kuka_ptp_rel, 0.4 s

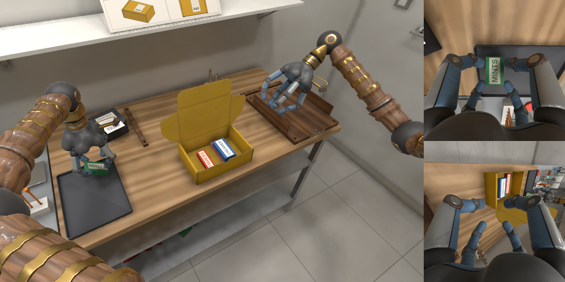R joints 56 54 -55 91 93 -101 -17, 701 -281 1044, 0 71 -70, 71 50 50, 64, tips 0 -42 179, 42 0 179, 0 42 179, -42 0 178. L joints 41 85 -98 64 88 -80 70, 840 380 920, 0 0 -100, -69 -72 0, 65, tips 0 41 178, 42 0 178, 1 -43 178, -46 1 179. Torso joints 344. Base. Camera 164 308 1607, 60 -36 -72, -49 -87 3

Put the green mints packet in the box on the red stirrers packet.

R: PTP_REL {A1 -0.01, A2 -0.06, A3 -0.05, A4 -0.08, A5 -0.07, A6 0.04, A7 -0.10}
R: GRIP(64.3)
L: PTP_REL {A1 0.14, A2 0.10, A3 0.35, A4 0.28, A5 -0.10, A6 -0.37, A7 0.12}
L: GRIP(36.0)
L: SET_thumb({thumb_x 0.0, thumb_y -4.1, thumb_z -2.0})
L: SET_index({index_x -5.1, index_y -0.2, index_z -1.6})
L: SET_middle({middle_x -0.5, middle_y 5.4, middle_z -2.5})
L: SET_ring({ring_x 5.3, ring_y 0.3, ring_z -2.5})
SET_torso({t1 1.0})
